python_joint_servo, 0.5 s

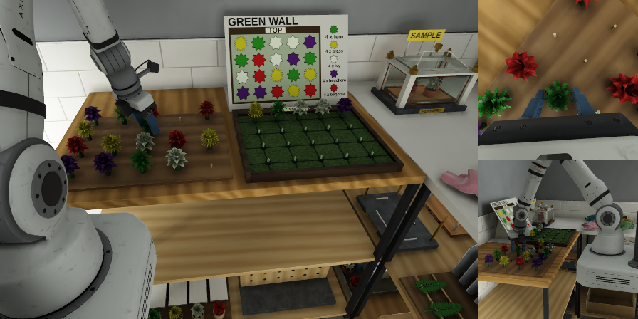R joints 2 32 123 -37 16 76, 540 -53 45, 19 -18 -96, -67 -74 0, 52. Torso joints 512. Base. Camera -199 -246 499, 78 -7 -62, -8 -100 2
arm.servo_j([0.031, 0.566, 2.141, -0.649, 0.286, 1.321])
arm.gripper.move(0.052)
torso.move(0.512)
base.move(0.000, 0.000, 0.000)

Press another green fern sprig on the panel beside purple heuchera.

arm.servo_j([0.069, 0.437, 2.125, -0.430, 0.401, 1.054])
arm.gripper.move(0.040)
